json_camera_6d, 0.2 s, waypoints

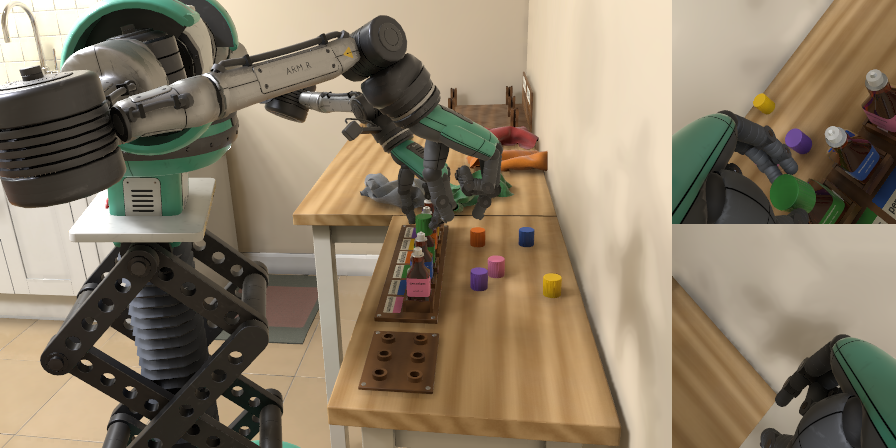R 151 -17 782, 7 93 36, 99 -10 7, 11, tips 15 29 124, 15 65 126, 6 44 74, -10 40 66, -21 39 60. L 154 -9 1159, 6 94 35, -82 -16 55, 28, tips 15 -25 124, 24 -69 125, 6 -68 125, -10 -40 66, -21 -39 59. Camera 524, -7 -93 -35
{"right": {"position": [0.151, -0.017, 0.782], "rotation": [-0.096, -0.353, 0.931, 0.993, -0.097, 0.066], "gripper": 0.011, "thumb": [0.015, 0.029, 0.124], "index": [0.015, 0.065, 0.126], "middle": [0.006, 0.044, 0.074], "ring": [-0.010, 0.040, 0.066], "little": [-0.021, 0.039, 0.060]}, "left": {"position": [0.154, -0.009, 1.159], "rotation": [-0.574, 0.315, -0.756, -0.817, -0.157, 0.554], "gripper": 0.028, "thumb": [0.015, -0.025, 0.124], "index": [0.024, -0.069, 0.125], "middle": [0.006, -0.068, 0.125], "ring": [-0.010, -0.040, 0.066], "little": [-0.021, -0.039, 0.059]}}

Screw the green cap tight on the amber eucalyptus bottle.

{"right": {"position": [0.151, -0.017, 0.782], "rotation": [-0.096, -0.353, 0.931, 0.993, -0.097, 0.066], "gripper": 0.010, "thumb": [0.015, 0.029, 0.124], "index": [0.015, 0.065, 0.125], "middle": [0.006, 0.044, 0.074], "ring": [-0.010, 0.040, 0.066], "little": [-0.022, 0.039, 0.059]}, "left": {"position": [0.156, -0.008, 1.160], "rotation": [-0.443, 0.342, -0.829, -0.894, -0.103, 0.436], "gripper": 0.021, "thumb": [0.015, -0.028, 0.124], "index": [0.024, -0.065, 0.125], "middle": [0.006, -0.062, 0.125], "ring": [-0.010, -0.041, 0.065], "little": [-0.021, -0.039, 0.059]}}
